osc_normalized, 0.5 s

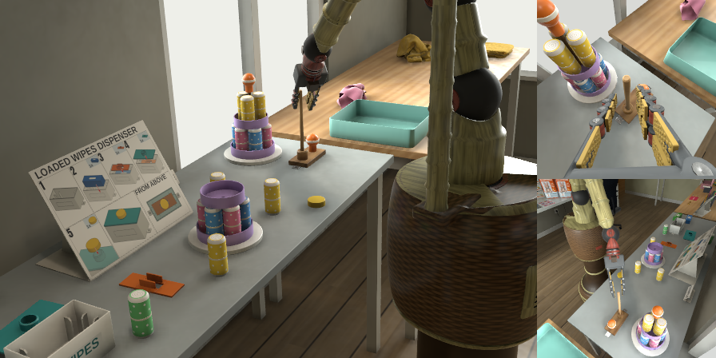R 780 -194 218, 57 -29 -77, -46 -89 0, 34. Camera -829 1301 901, 71 -59 -39, -65 -75 -5

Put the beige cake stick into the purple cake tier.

[0.119, -0.066, -0.158, 0.000, 0.005, 0.000, 0.90]
